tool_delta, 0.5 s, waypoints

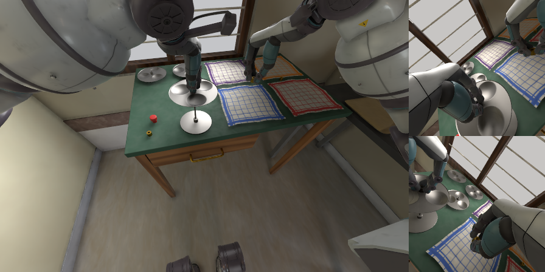R 168 250 428, 0 100 -1, -49 0 87, 6, tips 22 46 153, 34 70 155, 8 73 156. L -36 251 378, 1 100 1, -2 1 -100, 2, tips 22 -46 153, 34 -69 155, 9 -69 155. Base. Head -14 54. Camera 1227, 0 81 59, 100 0 0

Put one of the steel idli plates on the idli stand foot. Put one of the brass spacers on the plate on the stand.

R500500500500500500494t501515495i498493498m500491496 L500499507502500500498t501481493i497512494m500508496
